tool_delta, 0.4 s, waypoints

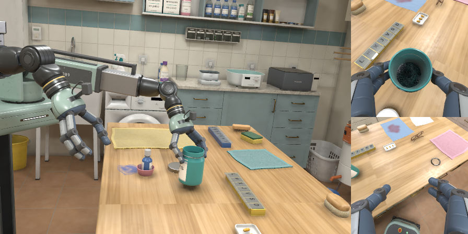R -168 290 767, 61 77 -21, -32 0 -95, 79, tips 0 -49 145, 12 47 146, -12 48 147. L 88 415 1061, 39 77 -50, -79 0 -61, 70, tips 0 45 145, 12 -41 146, -12 -42 146. Camera 522, 2 26 97, 100 -8 0

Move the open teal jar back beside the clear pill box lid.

R500500500501500499501t500500500i500500500m500500500 L485423489501501500485t500471494i500523496m500524496
